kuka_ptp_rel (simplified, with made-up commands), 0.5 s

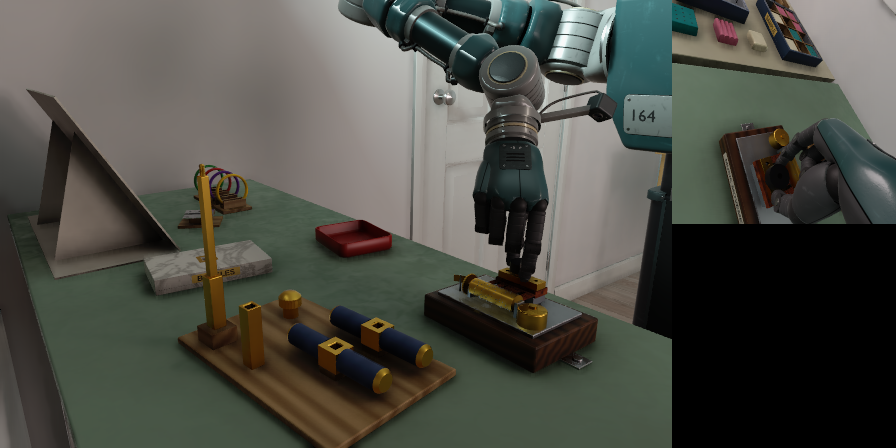R joints 113 38 -124 135 -131 46 -106, 404 3 917, 0 -1 -100, 75 66 0, 12, tips 9 29 123, 20 67 126, 6 45 63, -10 43 56, -22 42 51. Torso joints 658. Base. Camera 905 354 1143, -55 -79 -29, -82 58 -2

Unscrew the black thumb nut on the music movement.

PTP_REL {A1 -6.72, A2 -19.42, A3 10.42, A4 -4.83, A5 15.96, A6 43.46, A7 57.19}
GRIP(24.6)
SET_thumb({thumb_x 3.7, thumb_y -7.1, thumb_z 0.7})
SET_index({index_x -4.1, index_y 7.8, index_z 0.0})
SET_middle({middle_x 0.0, middle_y -0.4, middle_z 7.4})
SET_ring({ring_x 0.2, ring_y -3.4, ring_z 7.4})
SET_little({little_x 0.4, little_y -2.5, little_z 6.2})
